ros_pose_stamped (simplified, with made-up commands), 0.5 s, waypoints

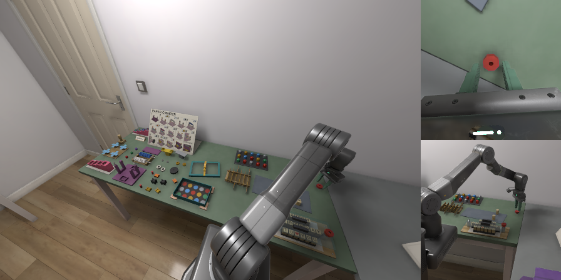R 617 -423 43, 0 0 -100, 81 59 0, 38. Base. Camera -85 27 751, 75 27 -60, 34 -94 0
pose: {position: {x: 0.6172, y: -0.4231, z: 0.0429}, orientation: {x: -0.453, y: -0.891, z: -0.001, w: 0.002}}
gripper: {position: 0.0379}
base: {forward: 0.0000, left: 0.0000, turn_left: 0.000}

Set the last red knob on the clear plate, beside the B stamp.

pose: {position: {x: 0.6164, y: -0.4229, z: 0.0193}, orientation: {x: -0.458, y: -0.889, z: -0.002, w: 0.001}}
base: {forward: -0.0001, left: 0.0000, turn_left: 0.000}
